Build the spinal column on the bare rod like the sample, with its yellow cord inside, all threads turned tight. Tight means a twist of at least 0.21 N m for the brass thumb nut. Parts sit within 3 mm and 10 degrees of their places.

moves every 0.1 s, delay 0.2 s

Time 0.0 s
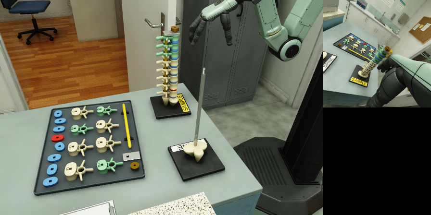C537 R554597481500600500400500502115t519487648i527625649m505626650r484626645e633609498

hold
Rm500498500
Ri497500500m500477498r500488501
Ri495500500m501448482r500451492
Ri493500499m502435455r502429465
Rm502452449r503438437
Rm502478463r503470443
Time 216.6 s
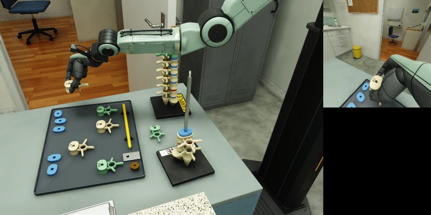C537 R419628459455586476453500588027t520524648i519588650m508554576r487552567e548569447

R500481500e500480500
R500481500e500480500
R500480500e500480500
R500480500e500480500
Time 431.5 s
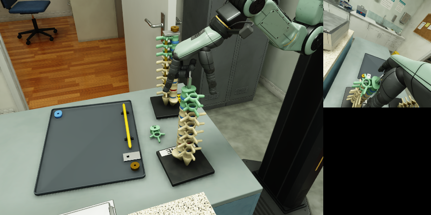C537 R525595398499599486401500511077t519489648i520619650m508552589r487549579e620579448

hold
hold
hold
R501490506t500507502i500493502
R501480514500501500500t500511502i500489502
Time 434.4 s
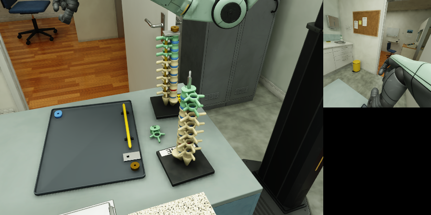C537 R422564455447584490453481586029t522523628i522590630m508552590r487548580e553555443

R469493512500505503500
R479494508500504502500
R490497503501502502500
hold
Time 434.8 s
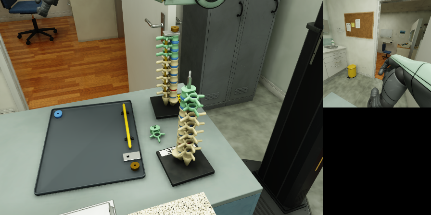C537 R406561463442582495463479590029t522523628i522590630m508552590r487548580e539541443

hold
hold
hold
hold
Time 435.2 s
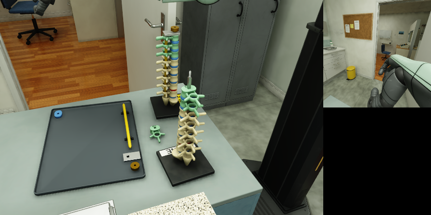C537 R405560463441581497464478591029t522523628i522590630m508552590r487548580e537538443

R500501500
R500503500
R500506500e500506500
R500509500e500511500
R500512499e500514500
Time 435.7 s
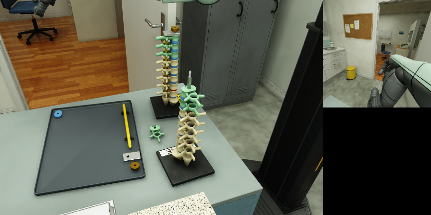C537 R405561463441581497464478591029t522523628i522590630m508552590r487548580e537538443

R500515499e500515500
R500518500e500517500
R500521500e500519500
R500523500e500520500
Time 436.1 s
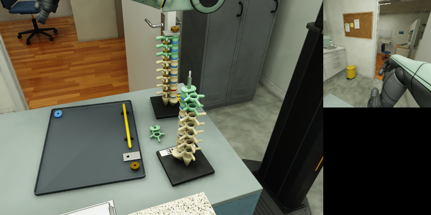C537 R405569463441581497464478591029t522523628i522590630m508552590r487548580e537546443

R500522500e500520500
R500520500e500520500
R500520500e500520500
R501520500e500520500
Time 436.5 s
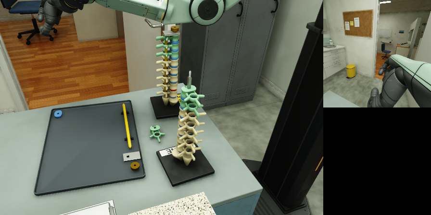C537 R405578463441581497464478591029t522523628i522590630m508552590r487548580e538553443

R501518500e500519500
R500518500e499518500
R500518500e499518500
R500517500e499518500
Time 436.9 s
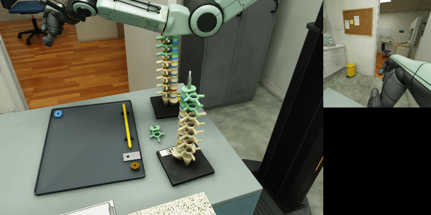C537 R405587463441581497464478591029t522523628i522590630m508552590r487548580e538562443

R500519500e500518500
R500517500e499518500
R500518500e500519500
R500519500e500519500
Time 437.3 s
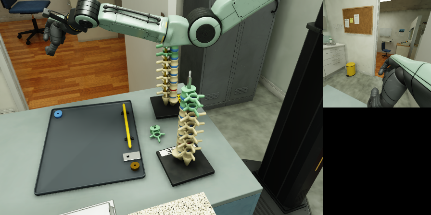C537 R405595463441581497464478591029t522523628i522590630m508552590r487548580e538570443

R500519500e500519500
R500519500e500519500
R500519500e500519500
R500519500e500519500
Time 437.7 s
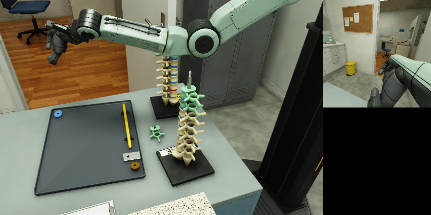C537 R405605463441581497464478591029t522523628i522590630m508552590r487548580e538580443

R500519500e500519500
R500519500e500519500
R501518500e500519500
R501517500e500518500
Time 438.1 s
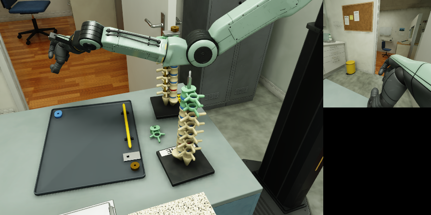C537 R405613463441581497464477591029t522523628i522590630m508552590r487548580e538589443

R500517500e499517500
R500518500e499518500
R500519500e500519500
R500518500e500519500
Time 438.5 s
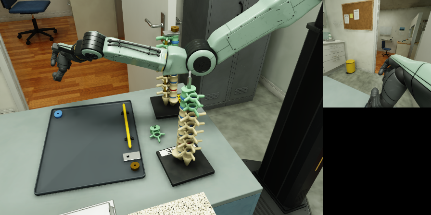C537 R405620463441581497464478591029t522523628i522590630m508552590r487548580e538595443

R500518500e499519500
R500519500e499519500
R500519500e500519500
R500519500e500519500
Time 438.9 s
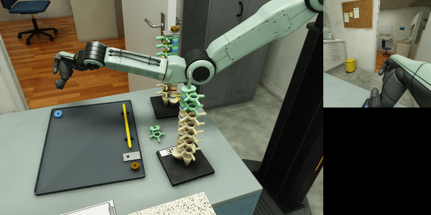C537 R405629463441581497464478591029t522523628i522590630m508552590r487548580e538604443

R500519500e500519500
R500518500e500519500
R500519500e500519500
R500519500e500519500
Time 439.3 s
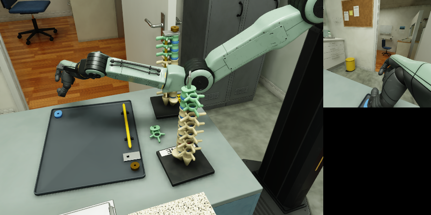C537 R405638463441581497464478591029t522523628i522590630m508552590r487548580e538614443

R500519500e500519500
R500519499e500519500
R501519499e500519500
R501517500e500518500
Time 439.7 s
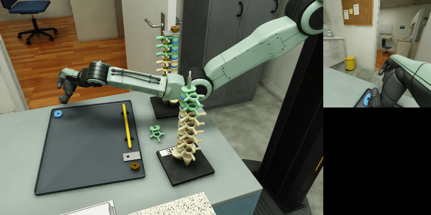C537 R405646463441581497464478591029t522523628i522590630m508552590r487548580e538621443

R500516500e499518500
R500517500e499519500
R500517500e499519500
R500514500e499518500
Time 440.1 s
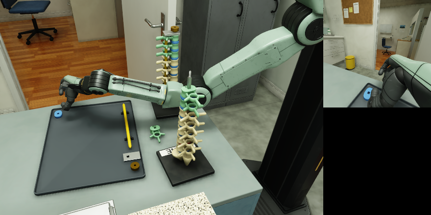C537 R405655463441581497464478591029t522523628i522590630m508552590r487548580e538631443

R500510500e499513500
R500507500e499508500
R500504500e500504500
hold
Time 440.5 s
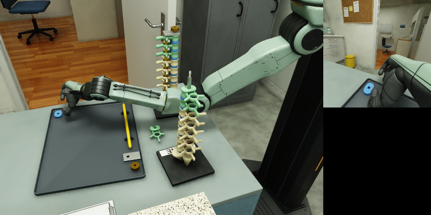C537 R405660463441581497464477591029t522523628i522590630m508552590r487548580e537637443

hold
R492504505
R482508510
R479509511
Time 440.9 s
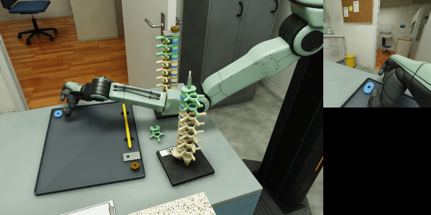C537 R404660463441581497464477591029t522523628i522590630m508552590r487548580e537638443

R480509510
R487509506
R496509502
R505508497
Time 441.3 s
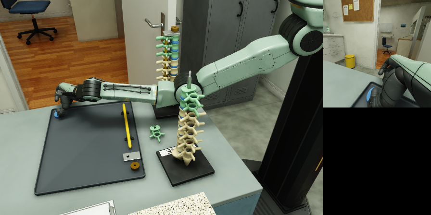C537 R395664468441581497464478591029t522523628i522590630m508552590r487548580e530627445

R511505494
R515505490t498499501
R517504489
R517504488t497498501
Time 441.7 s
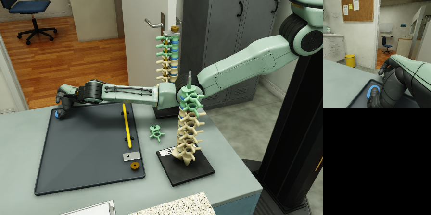C537 R398666466441581496464478591028t524524628i522590630m508552590r487548580e531628445

R517504488t497497501
R515501490
R512496492t497497500
R509492493499501497500
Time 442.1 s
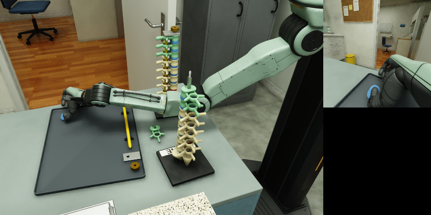C537 R405666461441581496464478591028t523524629i522590630m508552590r487548580e538638443

R507488494498502494500
R507489494497503491500t501501500
R509494493496503488500
R511498492495503487500
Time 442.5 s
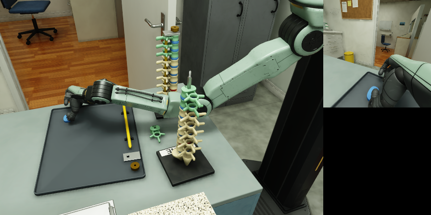C537 R409662459446584496465482592030t520522629i522590630m508552590r487548580e539640441

R510499492495504487500
R508498494497503489500
R506498496498502492500
R504500497498501496500
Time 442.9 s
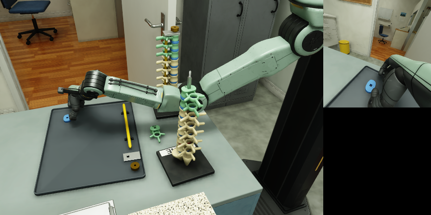C537 R415661455463593492468496595029t521523629i522590630m508552590r487548580e533631439

hold
hold
R492504499500503499500
R485509498500506499500
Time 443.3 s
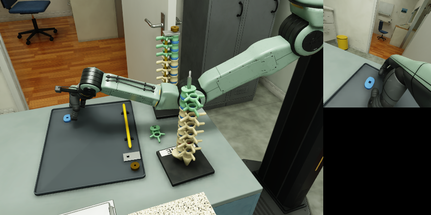C537 R416661454467594491469498595029t521523629i522590630m508552590r487548580e532629439

R486512498500506500500
R491515498500504500500
R495514499
R498511499
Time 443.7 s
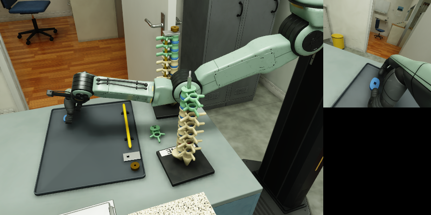C537 R411666453467594493476499597029t521523629i522590630m508552590r487548580e527620438

R500507500
hold
hold
Rt500502500i500498500
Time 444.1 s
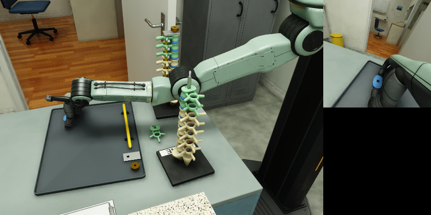C537 R410670453467594493477499597029t522523629i522590630m508552590r487548580e525616437

Rt501504500i501495500
hold
Rt500505500i500495500
Rt500501500i499500500
Rt500501499i500498499m500500499r500500499
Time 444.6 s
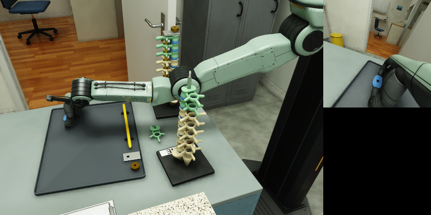C537 R410670453467594493477499597023t522526629i523585630m508552590r487548580e526617437

Rt500502499i500497499m500499496r500500496
hold
R500499500t500503499i501496499m500500496r500500496
R500496500m500500496r500500497
R500492500t500502500m500500496r500500497
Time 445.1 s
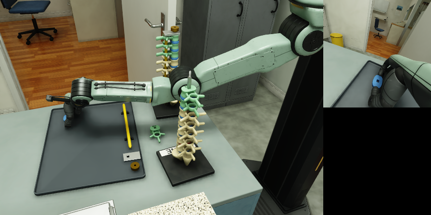C537 R410670453467594493477499597022t522527628i522585630m508551586r487548576e526617437

R500488500t500501500i500497499m500500496r500501497
R500485500m500501498
R500483500
R500486500
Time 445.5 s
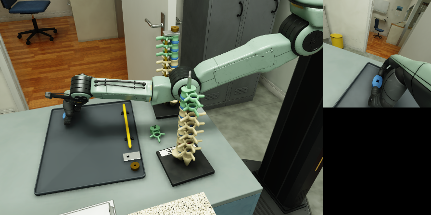C537 R410666453467594493477499597022t522527629i523585630m508552582r487549572e526617437

R500492500
hold
hold
hold
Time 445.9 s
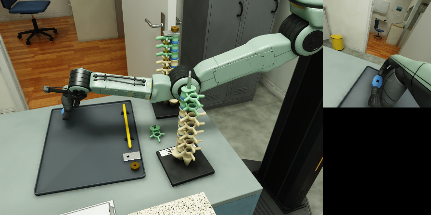C537 R410661453467594493477499597022t522527629i522585630m508553581r487550572e525616437

R500499500
R500497500
R500494500e500495499
R500490499e500490499
R500487499e500486499
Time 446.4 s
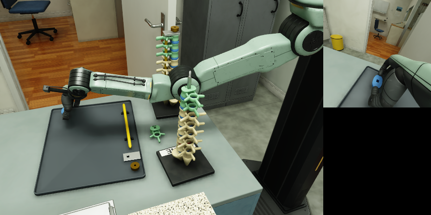C537 R410660453467594493477499597022t522527629i522585630m508553581r487550572e525615437

R500484500e500484500
R500481501e500483500
R500478500e500482500
R500479500e500482499
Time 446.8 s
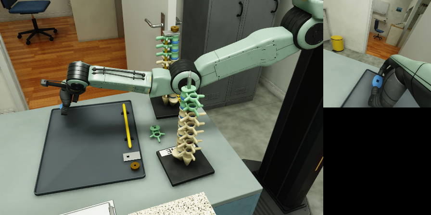C537 R410652453467594493477499597022t522527629i522585630m508553581r487550572e525608437

R500482500e500483499
R501483500e501484500
R500482500e501482499
R500482500e500481499
